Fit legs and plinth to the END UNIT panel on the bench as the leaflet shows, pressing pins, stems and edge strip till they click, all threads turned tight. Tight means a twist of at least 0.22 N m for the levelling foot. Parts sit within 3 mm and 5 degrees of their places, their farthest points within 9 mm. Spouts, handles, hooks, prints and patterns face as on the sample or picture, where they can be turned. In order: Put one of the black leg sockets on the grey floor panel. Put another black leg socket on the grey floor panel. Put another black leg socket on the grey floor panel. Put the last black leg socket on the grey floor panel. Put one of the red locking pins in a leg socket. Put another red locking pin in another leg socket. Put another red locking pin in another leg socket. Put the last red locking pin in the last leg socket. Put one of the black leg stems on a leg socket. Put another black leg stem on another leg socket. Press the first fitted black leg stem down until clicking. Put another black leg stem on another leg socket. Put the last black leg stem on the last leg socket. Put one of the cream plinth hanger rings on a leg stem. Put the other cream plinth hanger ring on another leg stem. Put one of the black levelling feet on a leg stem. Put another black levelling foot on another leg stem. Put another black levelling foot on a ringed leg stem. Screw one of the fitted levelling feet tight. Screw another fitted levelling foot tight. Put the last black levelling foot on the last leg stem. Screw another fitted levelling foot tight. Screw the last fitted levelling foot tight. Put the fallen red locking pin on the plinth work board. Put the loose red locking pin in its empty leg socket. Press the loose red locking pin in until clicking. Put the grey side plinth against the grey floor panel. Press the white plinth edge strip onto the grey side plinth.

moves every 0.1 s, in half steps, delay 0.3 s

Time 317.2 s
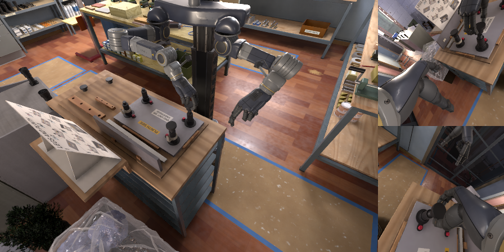C548 R495643417500600500569500428041t515517625i524573626m506573626r490543556l478541551e410590479 L550632382500600500592500540096t515512623i523394624m506394625r490460566l478461560e605617450

R500516503500500500500
R499514504
R497512503
R497506503
hold
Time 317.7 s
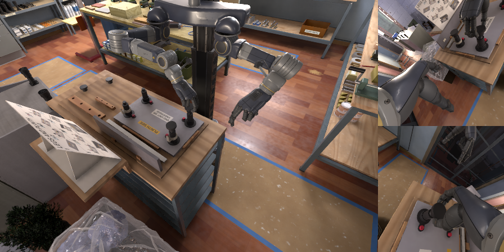C548 R495647417500600500569500428041t515517625i524573626m506573626r490543556l478541551e410592478 L550632382500600500592500540096t515512623i523394624m506394625r490460566l478461560e605617450

hold
R499502502500532500500e510468501
R497502503500564500500e522460495
R497500503500566500500t502516497i500493499m499492498e523490488
R499500502500538500500
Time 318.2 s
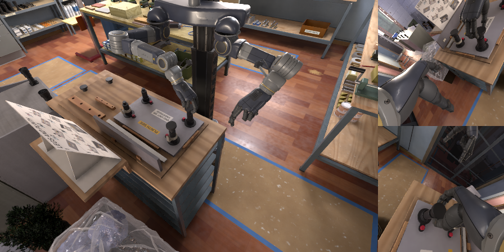C548 R495648417500600500567500426041t514517625i524572626m506573626r490543556l478541551e410593478 L550632382500600500592500540096t515512623i523394624m506394625r490460566l478461560e605617450

hold
R497500503500502500500
R499500504
hold
R499500504500514500500e508512494
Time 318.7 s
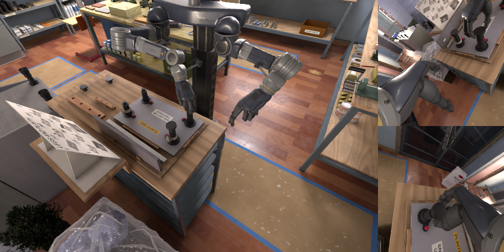C548 R495648417500600500536500407041t514517624i525572626m506573626r490543556l478541551e414588477 L550632382500600500592500540096t515512623i523394624m506394625r490460566l478461560e605617450

R499502504502554501500e532514480
R499502504502588501500
R499500504500604500500e585486467
R499498504499594502500t502510499i499495499m500495499
R499498504499554502500t500502500i500499500m500499500
